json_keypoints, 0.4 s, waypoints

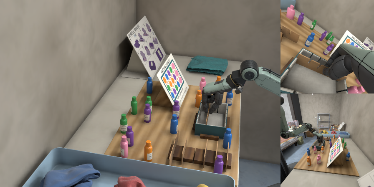R 474 -247 86, 7 -7 -99, 67 -73 10, 0, tips 20 48 148, 22 64 150, 8 54 76, -14 52 67. Base. Camera 1314 937 908, -35 -82 -46, -92 39 0
{"arm": {"points": [465.7, -238.3, 205.1, 467.5, -240.0, 84.7, 480.9, -254.6, 86.8], "thumb": [20.0, 47.7, 148.2], "index": [22.2, 64.3, 149.7], "middle": [8.0, 54.3, 75.7], "ring": [-13.5, 51.7, 67.2]}, "base": [0.0, 0.0, 0.000]}

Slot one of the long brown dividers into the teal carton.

{"arm": {"points": [465.5, -238.2, 186.5, 467.4, -240.0, 66.1, 480.9, -254.6, 68.2], "thumb": [20.0, 50.7, 147.1], "index": [22.2, 61.4, 148.7], "middle": [8.0, 54.3, 75.5], "ring": [-13.5, 51.8, 67.1]}, "base": [0.2, 0.0, -0.001]}
